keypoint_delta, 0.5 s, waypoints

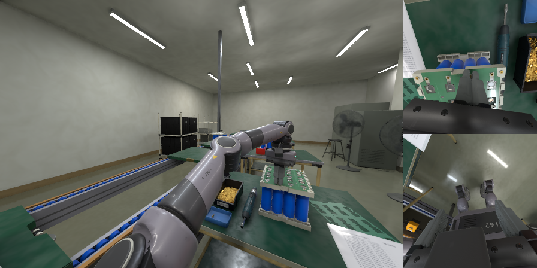R 263 49 11, 0 100 0, 30 0 -95, 94. L 311 243 516, 0 100 -1, -70 0 71, 4. Camera 407, 0 11 99, 100 0 0

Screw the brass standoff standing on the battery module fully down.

R500500500 L500500501490500510511500489
